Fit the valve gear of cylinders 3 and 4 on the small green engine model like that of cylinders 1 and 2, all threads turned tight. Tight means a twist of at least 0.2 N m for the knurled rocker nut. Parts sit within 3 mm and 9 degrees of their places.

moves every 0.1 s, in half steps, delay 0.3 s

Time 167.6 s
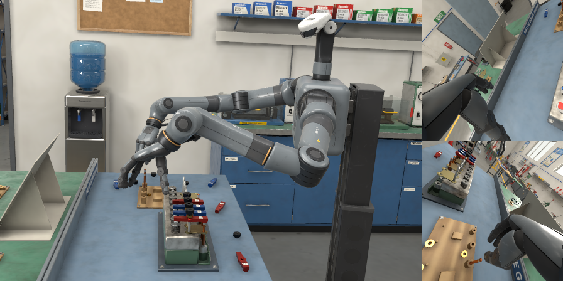C513 R440634744493600503463500407019t517529623i525565625m506565625r487540567e535575788 L460606579493599484592500462096t517513622i529394623m506393625r482393621e569585578

R500518500
R500508500
hold
hold
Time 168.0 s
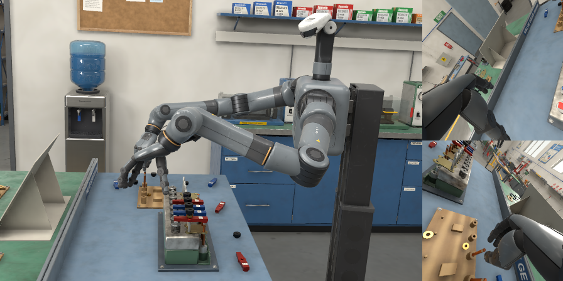C513 R438641746493600503460500408019t517529623i525565625m506565625r487540567e534578785 L460606579493599484592500462096t517513622i529394623m506393625r482393621e569585578

hold
R503508499t500499500
R503518499501500498500
R503530499
R501534498
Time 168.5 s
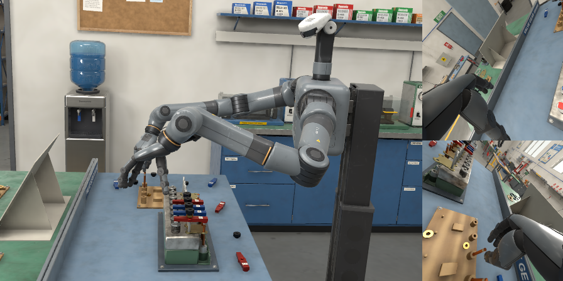C513 R438642746492600503460500408019t517529623i525565625m506565625r487540567e534579785 L460606579493599484592500462096t517513622i529394623m506393625r482393621e569585578

R502528501
R500516500
R499508502
hold
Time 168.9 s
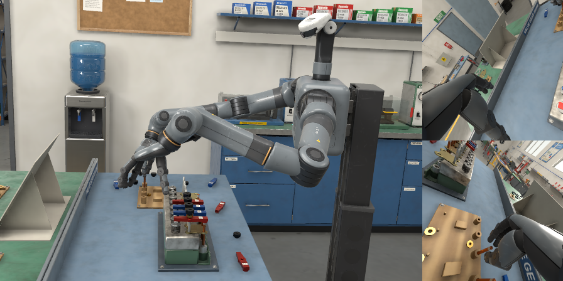C513 R439648746493600503460501408020t516528623i525565625m506565625r487540567e534581782 L460606579493599484592500462096t517513622i529394623m506393625r482393621e569585578

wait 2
Rt500504500i500495500m500494500
hold
Ri499494500m500494500
Rt500504501i499494500m500494500
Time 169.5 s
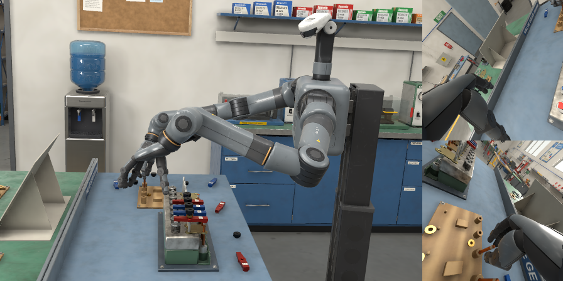C513 R438650746493600504460501408020t516529623i525565625m506565625r487540567e534582781 L460606579493599484592500462096t517513622i529394623m506393625r482393621e569585578

Ri499494500m500494500
Rt500504500i499494500m500494500
Rt500507499i500495499m500496499
Rt500507499
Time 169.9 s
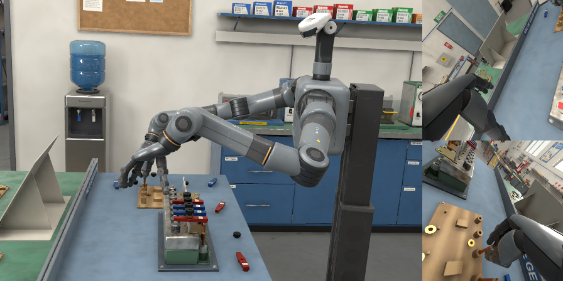C513 R438650746493600504460501408008t517533624i524558625m506557625r487540567e534582781 L460606579493599484592500462096t517513622i529394623m506393625r482393621e569585578

R502494501t501503499m500498499
R503484499t501505498i500496499m500497499r500500499
R500472500t502509497i499494498m500495498r500500497
R500460500e498480517
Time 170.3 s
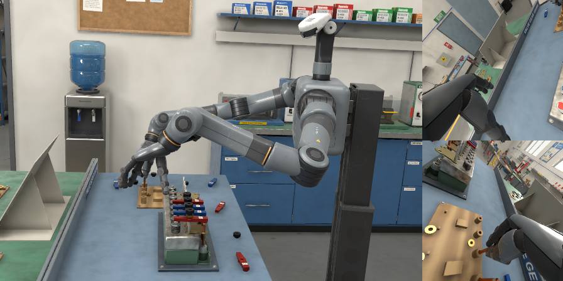C513 R438650746493600504460501408000t516537624i524554625m506552625r487540567e534582781 L460606579493599484592500462096t517513622i529394623m506393625r482393621e569585578

R500450500t501510497i499494498m500496498r500500497e501474521
R501442498r500500497
R513440482498494499500r500500497
R538444456498484499500i499493497r500500497
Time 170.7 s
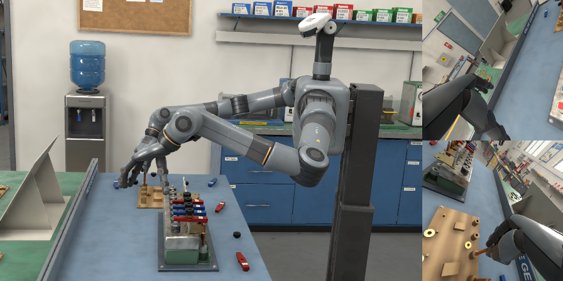C513 R439643746493600504460501408000t517538623i524553625m506550624r487540564e534579784 L460606579493599484592500462096t517513622i529394623m506393625r482393621e569585578

R556452434500476500500t501506498i500494498m500498499r500500497
R563456424500472500500
R564458420500472500500t501508498m500497499r500501498
R562460421498472499500t502509497r500501498e499486506
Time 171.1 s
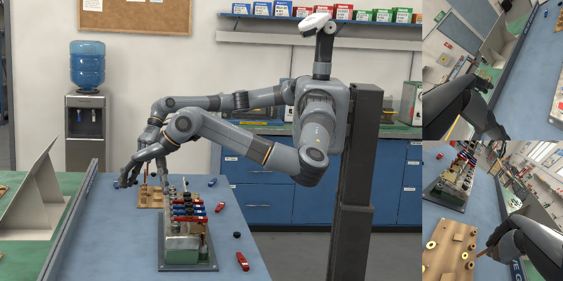C513 R444630739493600503468500405000t516538623i524553625m506550624r487540560e536575789 L460606579494599484592500462096t517513622i529394623m506393625r482393621e569585578

R562460421498472499500m500497498
R564458420501472498500r500501499
R564458420501472498500t501506498i500495498m500499499
R564458420498472499500
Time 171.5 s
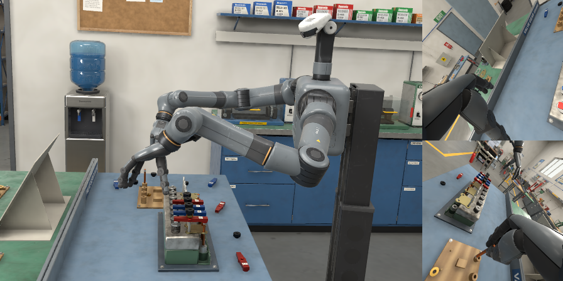C513 R457621722492600501488500401000t516539623i524553625m506550624r487541558e537573792 L460606579493599484592500462096t517513622i529394623m506393625r482393621e569585578

R564460422498474499500m500499500r500501500
R564460422498474499500
R563460420498472499500m500498499
R562460421500472500500
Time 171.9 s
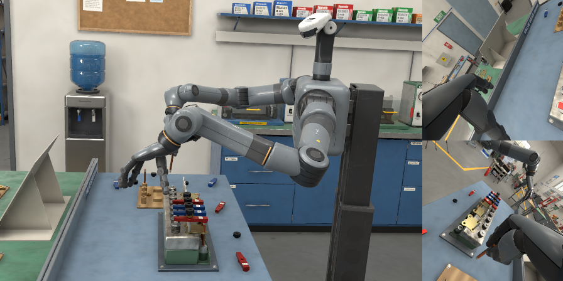C513 R471612705492600500509500400000t516539623i524553625m506549623r487542557e535571790 L460606579493599484592500462096t517513622i529394623m506393625r482393621e569585578

R564462422500472500500e477480457
R563466424500472500500
R554492433498476499500
R539538453498484499500
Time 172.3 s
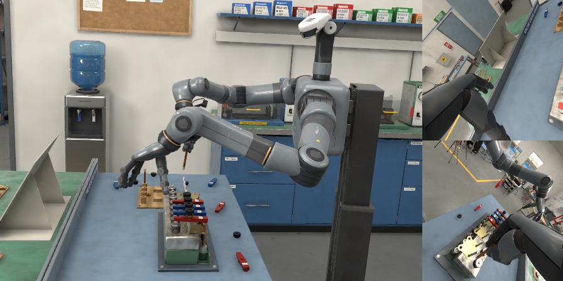C513 R485604688492600498530500404000t516539623i524553625m506549623r486543557e531569783 L460606579493599484592500462096t517513622i529394623m506393625r482393621e569585578

R522568473500490500500
R509578491
R498572499
R493558501
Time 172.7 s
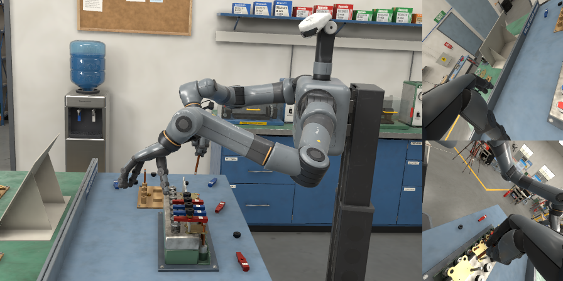C513 R495606674493600496544500410000t516539623i524553625m506549623r486543557e527569774 L460606579493599484592500462096t517513622i529394623m506393625r482393621e569585578

R491540500
R494524499
R496510500e498498499
R497504501
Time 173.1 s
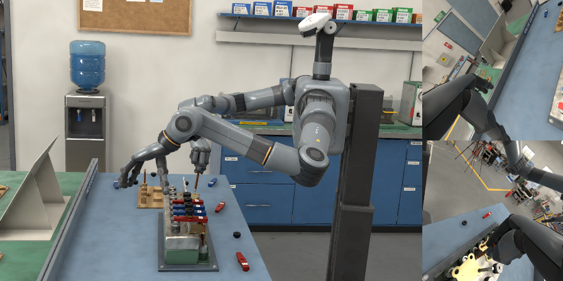C513 R495621674493600496545500411000t516539623i524553625m506549623r486543557e529576773 L460606579493599484592500462096t517513622i529394623m506393625r482393621e569585578

hold
hold
hold
hold
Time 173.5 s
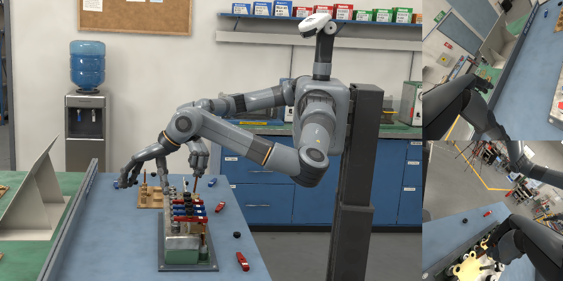C513 R494623674493600496545500411000t516539623i524553625m506549623r486543557e529577772 L460606579493599484592500462096t517513622i529394623m506393625r482393621e569585578

R500502500498500495500
R499502502498500490500
R499504502497500487500
R499504502496500485500
R499504502497500487500
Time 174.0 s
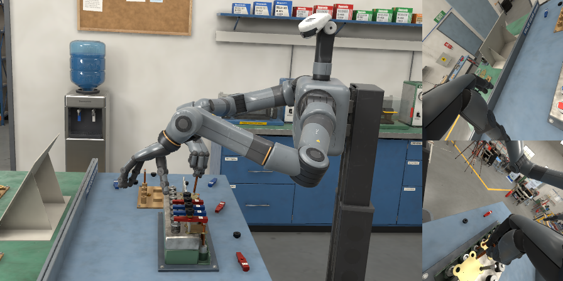C513 R494623674494600496545499411000t516539623i524553625m506549623r486543557e529577772 L460606579493599484592500462096t517513622i529394623m506393625r482393621e569585578

R500502500498500490500
hold
hold
R499500502
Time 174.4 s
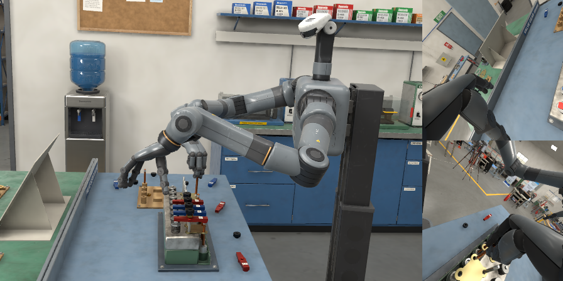C513 R494624674504600494545493411000t516539623i524553625m506549623r486543557e529579770 L460606579493599484592500462096t517513622i529394623m506393625r482393621e569585578

hold
hold
hold
R499504502
R501508503
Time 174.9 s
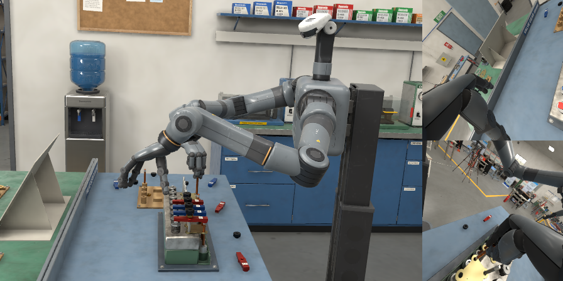C513 R494624674506600493545491411000t516539623i524553625m506549623r486543557e529579769 L460606579493599484592500462096t517513622i529394623m506393625r482393621e569585578

R501512503
R500514500
R500520500
R500526500
R500534500
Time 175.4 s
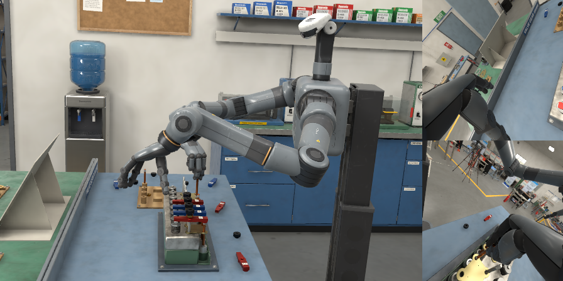C513 R494626674506600493545491411000t516539623i524553625m506549623r486543557e529580769 L460606579493599484592500462096t517513622i529394623m506393625r482393621e569585578

R501538498
R501538498
R500532500
R502524501
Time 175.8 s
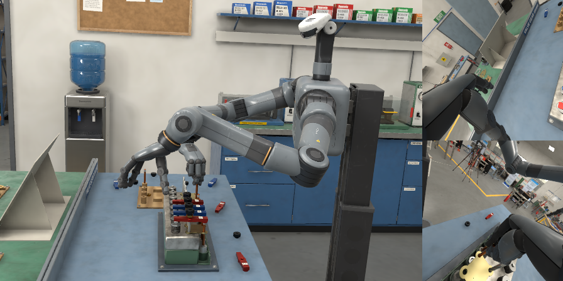C513 R494632674506600493545491411000t516539623i524553625m506549623r486543557e530582769 L460606579493599484592500462096t517513622i529394623m506393625r482393621e569585578

R502514501
R500506500
hold
hold
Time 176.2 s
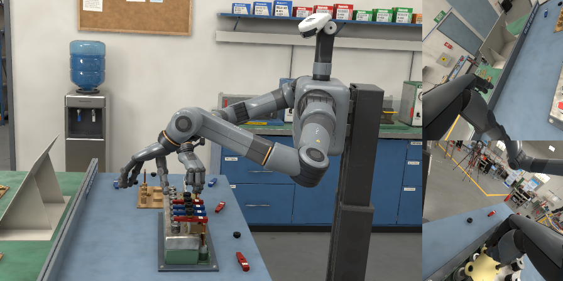C513 R494639674506600493545491411000t516539623i524553625m506549623r486543557e531585767 L460606579493599484592500462096t517513622i529394623m506393625r482393621e569585578

Rt501503499i500498499
Rt500501500i500499500m500499500
Rt500499500i500501500m500501500
Rt500498500i500502500m500502500
Rt500498500i500502500m500503500
Rt500497500i500503500m500504500
Rt500492500i501510499m500514501r500499503
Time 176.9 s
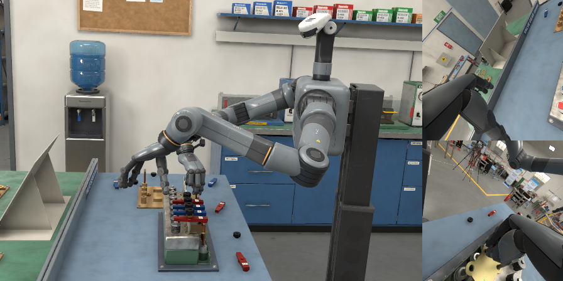C513 R494639674506600493545491411000t516537623i524554625m506549623r486543557e531585767 L460606579493599484592500462096t517513622i529394623m506393625r482393621e569585578

Ri501512499m500517501r500499505
Ri501511499m500517501r500499505
Ri500503500m500505501r500499505
R504496500i500498500m500499500r500499505
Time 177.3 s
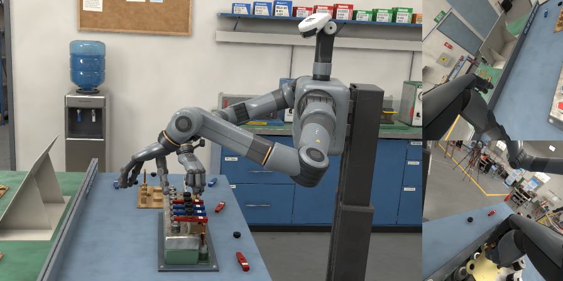C513 R494640674506600493545491411011t516532623i525561625m506558623r487542558e531585767 L460606579493599484592500462096t517513622i529394623m506393625r482393621e569585578

R510488503m500496500r500499504e499490511
R514470503t501500500
R515450501498500499500
R507434508498502499500
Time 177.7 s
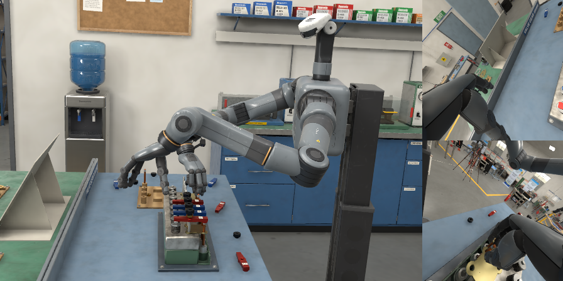C513 R494639674506600493545491411021t516529623i525566624m506567624r487541565e531585767 L460606579493599484592500462096t517513622i529394623m506393625r482393621e569585578

R493420519500506500500
R471436539502512501500
R451474567502518501500
R442504585504524502500e514488552
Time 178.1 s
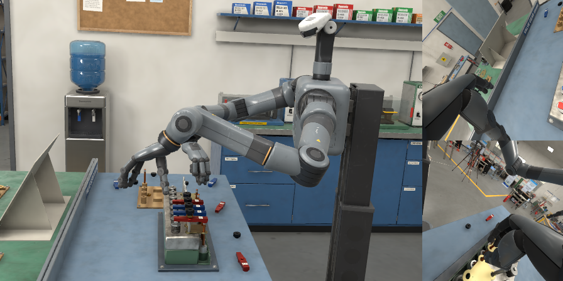C513 R496627675506600493544491410020t517529623i525565624m506565624r487541566e530582771 L460606579493599484592500462096t517513622i529394623m506393625r482393621e569585578

R439514590504526502500
R438514588503526504500
R439514586503526504500
R439514586503526504500
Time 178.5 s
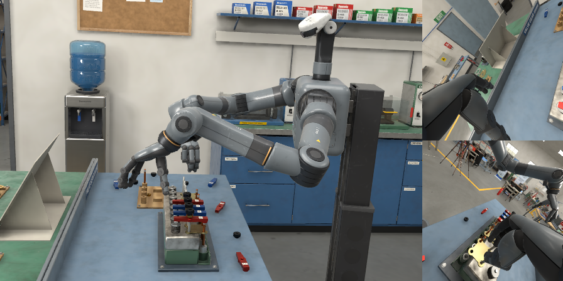C513 R486622690503600494530493405020t517529623i525565624m506565624r487541566e532577780 L460606579493599484592500462096t517513622i529394623m506393625r482393621e569585578

R439512586503526504500
R438512588504524504500
R438514588504524504500e510488521
R438514588503526504500
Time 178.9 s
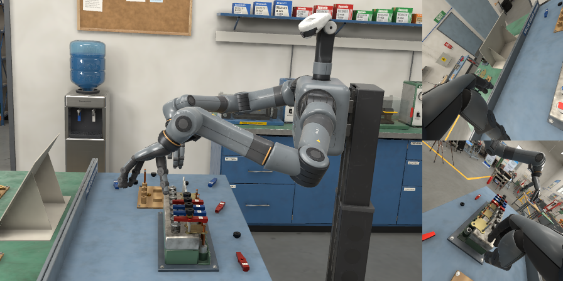C513 R472625709500600495510495401020t517529623i525565624m506565624r487541566e536577789 L460606579493599484592500462096t517513622i529394623m506393625r482393621e569585578

R439512586503526504500
R439514586503526504500
R439514586504526504500
R438514588504526504500
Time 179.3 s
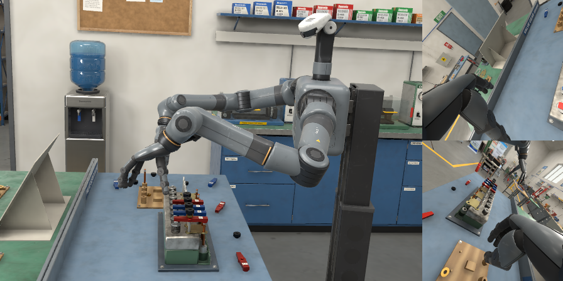C513 R459628729497600498491497400020t517529623i525565624m506565624r487541566e538576793 L460606579493599484592500462096t517513622i529394623m506393625r482393621e569585578

R440512584504524504500
R446514576503522504500
R454518564503520504500
R469528545503514504500
